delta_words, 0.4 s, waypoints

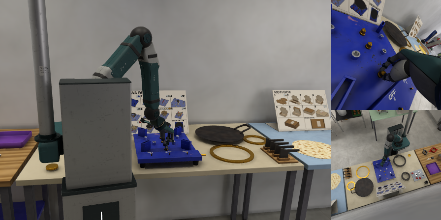R 21 583 1425, 0 100 0, 76 0 65, 0, tips 5 41 124, 25 55 125, 6 45 69. Base. Camera 1464, 1 26 97, 100 -3 0

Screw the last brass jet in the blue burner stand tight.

R right 0 tipaway 0t515511495i496490496m500500500 B500500500
